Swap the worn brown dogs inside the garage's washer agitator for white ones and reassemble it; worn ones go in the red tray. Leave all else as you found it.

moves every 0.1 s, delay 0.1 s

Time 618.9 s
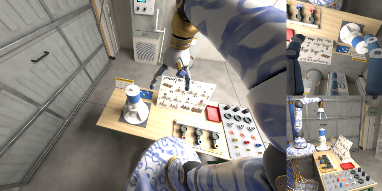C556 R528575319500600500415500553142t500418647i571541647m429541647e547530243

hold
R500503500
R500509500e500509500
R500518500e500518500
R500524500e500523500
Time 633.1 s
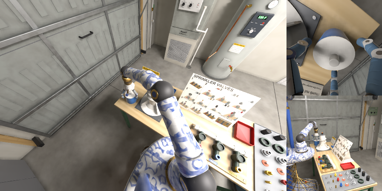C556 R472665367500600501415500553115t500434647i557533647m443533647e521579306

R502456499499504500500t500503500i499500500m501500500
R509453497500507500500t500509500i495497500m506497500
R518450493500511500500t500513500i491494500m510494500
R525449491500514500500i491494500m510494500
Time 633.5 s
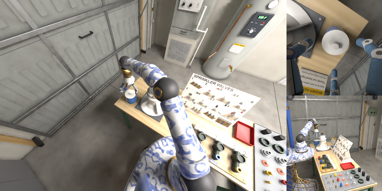C556 R476646366500600501421499561104t500442647i553531647m447531647e524569302

R527449490499514500500i490494500m510494500
R530450490499514499500t500503500i490495500m510494500
R532452490499514499500t500503500i490494500m510494500
R534453489499514500500t500505500i490494500m510494500
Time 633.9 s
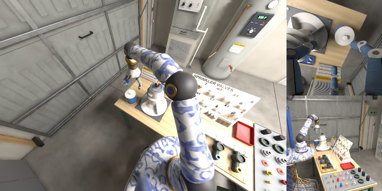C556 R488625362500600500435500576082t500448647i541524647m459524647e532556294

R536455490500514500500t500507500i490494500m510494500
R540459490500514499500t500510500i489494500m511494500
R544464491499514499500t500512500i489494500m511494500
R548475491499514500500t500512500i489494500m511494500
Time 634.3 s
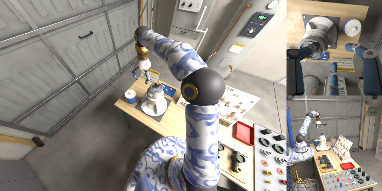C556 R504608358500600501452499588057t500459647i529517647m471517647e540546285

R552487492499514500500t500513500i489494500m511494500
R545502493499512499500t500513500i495497500m505497500
R532514496499509499500t500513500i495497500m505497500
R518515498500506499500t500504499i494496498m506496498
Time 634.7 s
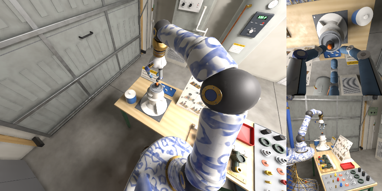C556 R522607355500600500468500595033t500474647i521512647m480512647e547542278

Rt500502500i498499500m502499500
Rt500502500
hold
R500500500
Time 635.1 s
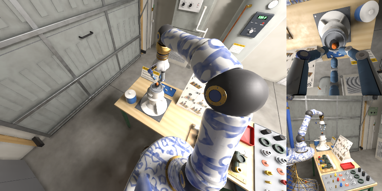C556 R524609355500600500470500595027t500477647i518510647m482510647e547541278

hold
R500503500
R500509500
R500515500
R500518500
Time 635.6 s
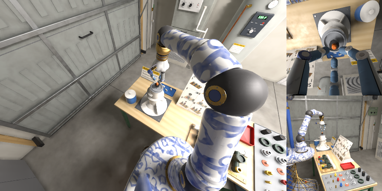C556 R524612355500600500470500595026t500479647i518511647m482511647e547541278

R500517500
R500516500
R500512500
hold
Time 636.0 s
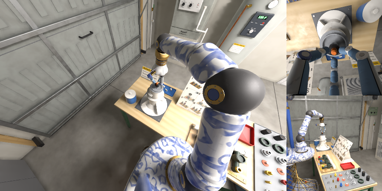C556 R524619355500600500470500595026t500479647i518511647m482511647e547542279

hold
Rt500503500i498499500m502499500
R500500500t500506500i495497500m505497500
hold
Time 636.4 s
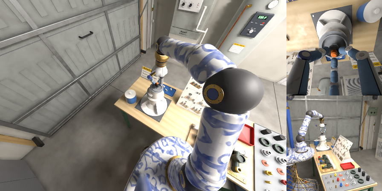C556 R524619355500600500470500595023t500481647i517510647m483510647e547542279

Rt500506500i495497500m505497500
Rt500506500i495497500m505497500
Rt500502500i495497500m505497500
Rt500500499i497498499m501499499
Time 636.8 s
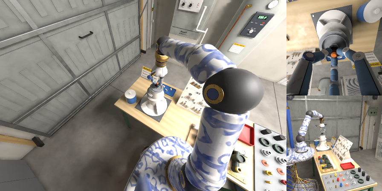C556 R524619355500600500470500595013t500485648i512507648m488507648e547542279

Rt500516491i482489488m518489488
Rt500532478i465480467m535479467
Rt500542464i456475444m545474444
Ri456475445
Rt500540466i456475446
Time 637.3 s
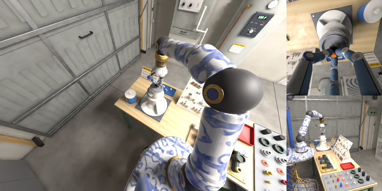C556 R524620355500600500470500595008t500489645i510506646m489507646e547542279

Rt500539467
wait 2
R501495501
R501491501
R501488501
R500489500
R500495500
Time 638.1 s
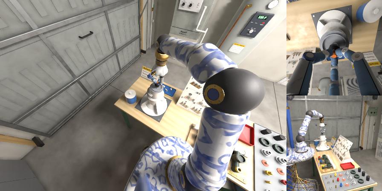C556 R524617355500600500470500595008t500489645i510506646m489507646e547542279

hold
hold
R500499500
R500498500t500537470i457476450m543474449
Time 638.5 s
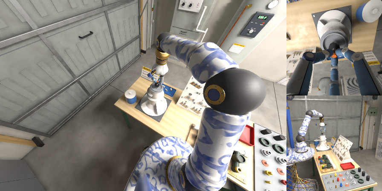C556 R524616355500600500470500595008t500489645i510506646m489507646e547542278

R503492498500501500500t500533476i461478459m539476458
R509485496500504500500t500528482i465481468m535478467
R523483490500508500500t500523486i470484476m530481475
R536488485500512500500t500518491i476487483m524484482
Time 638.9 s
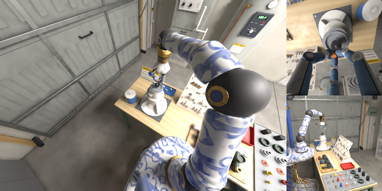C556 R528611353500600500475500597009t500488646i510506646m489507646e549540275

R544502481500515500500t500512494i484492490m517489489
R545516480499516500500t500510496i487494493m514491492
R541529482499516500500t500509496i489495494m513493493
R537537484500515500500i490496495m512494494
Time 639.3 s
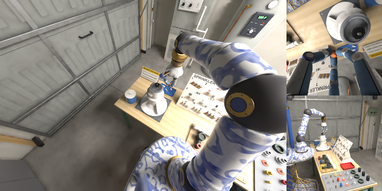C556 R546616346500600500497500600010t500486647i511506646m488506647e553536267

R533543485500515500500t500508496i491496495m511494494
R528546487500516500500t500507497i492496496
R524548489500516500500m510494495
R522550490500516500500i492496496
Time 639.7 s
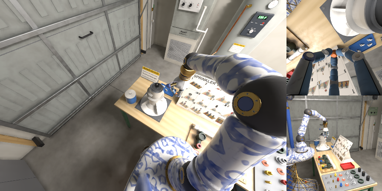C556 R558635341499600500520500598011t500486647i511507646m488506647e556537268

R520551490500516499500m509495495
R519552491500516499500i493496496
R518553492500516500500t500506497
R517553493500516500500
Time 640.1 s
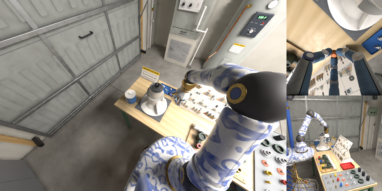C556 R566654337500600500539500592011t500486647i511507647m488507647e558540274

R512553495500515500500
R507553496501515500500
R504546498501513500500i493497497
R501536499501510500500
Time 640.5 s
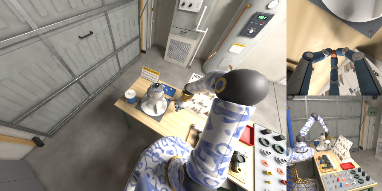C556 R570679335500600500560501580011t500486647i512507646m488507647e562550289

R500526500
R500517500t500505498i495497497m506496496
R500508500500500499500t500502499i498499499m502499499
Rt500499500i501500500m499500500
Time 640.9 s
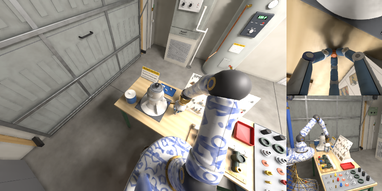C556 R570687336500600500564500577012t500486647i512507647m487507647e562555294

R499500500500500500500t500498500i501501500m499500500
Rt500498500i502501500m499501500
Rt500498500i502501500m498501500
Rt500495500i505503500m495503500
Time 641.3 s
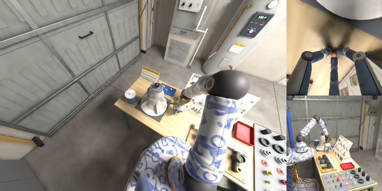C556 R570687336500600500564500577016t500484647i514508647m486508647e562555294

hold
Rm497502500
hold
hold
hold
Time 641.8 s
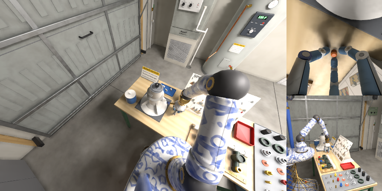C556 R570687336500600500564500577025t500479647i518510647m482510647e562555294

R500488500
R501477500500502500500t500498500i502501500m498501500
R502468499500508500500t500493500i506504500m494504500
R503466499500515500500t500491500i508505500m492505500
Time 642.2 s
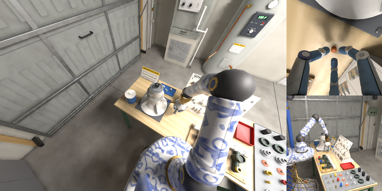C556 R571679335500600500567500574029t500477647i520511647m480511647e561550289

R504464499500518500500i506504500m494504500
R503464499499519500500
R500463500499520500500
R496463502500519500500
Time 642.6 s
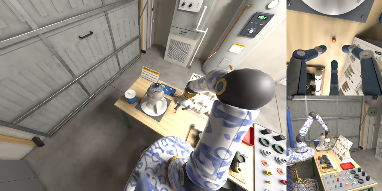C556 R571664335500600500585500553043t500470647i525515647m475515647e557543280

R493463503500519500500
R492464504499519500500
R491465505499520499500
R489465505500520499500
